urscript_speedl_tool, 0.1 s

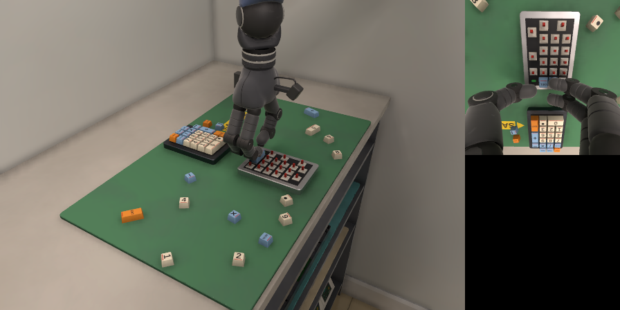R 44 420 660, 0 100 0, -57 0 -82, 18, tips 0 -21 159, 15 19 160, -15 19 160. Base. Camera 458, -1 55 83, 100 1 0

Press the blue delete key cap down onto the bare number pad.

speedl(in_tool([0.001, 0.001, -0.016, 0.00, 0.00, 0.00]), a=5)
rq_move(222)
set_thumb([0.000, 0.000, 0.000])
set_index([0.000, 0.000, 0.000])
set_middle([0.000, 0.000, 0.000])
set_base([0.000, 0.000, 0.00])
